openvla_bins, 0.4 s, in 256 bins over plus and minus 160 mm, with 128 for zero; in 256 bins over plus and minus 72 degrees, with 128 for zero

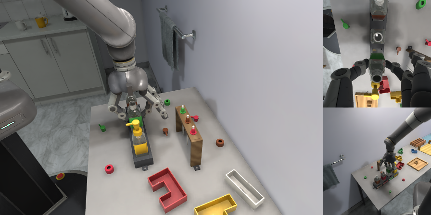R -90 22 681, 6 77 63, 97 -19 13, 35, tips 0 -31 175, 30 95 176, 0 28 178, -30 95 176. Base. Camera 578, -7 -77 -63

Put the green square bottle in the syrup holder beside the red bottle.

129 150 144 128 129 127 35 128 128 128 128 128 128 128 128 128 128 128 128 128 128 128
